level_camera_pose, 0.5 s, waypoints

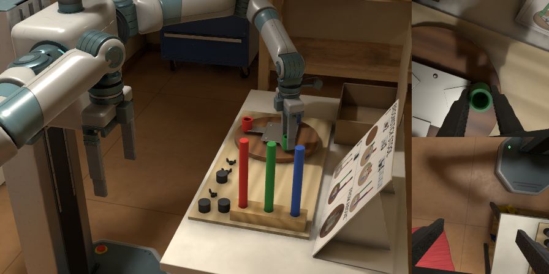R -196 614 937, 0 100 0, 30 0 95, 128. L 242 877 1488, 3 100 1, 20 1 -98, 37. Base. Camera 944, -1 50 87, 100 2 0
R451654484500600500530500595128 L561719622503600501520501402037 B500500500

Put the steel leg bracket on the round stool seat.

L560722622503600503520502402027
